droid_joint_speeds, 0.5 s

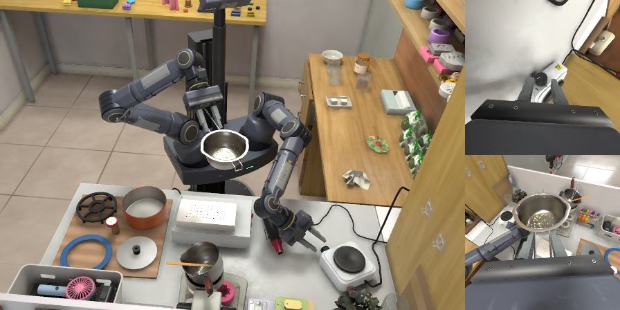R joints 68 32 138 98 104 -93 48, 417 -221 413, 79 1 -61, 1 -100 0, 33. L joints -18 80 31 45 -105 88 42, 699 40 49, 53 63 -57, 0 67 74, 35. Torso joints 360. Base. Camera 1347 -624 1165, -68 35 -65, 43 90 3

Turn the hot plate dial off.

[0.00, 0.00, 0.00, 0.00, 0.00, 0.00, 0.00, 0.79, 0.05, 0.05, -0.03, -0.07, -0.01, -0.08, -0.03, 0.68, 0.000, 0.000, 0.000, 0.000]
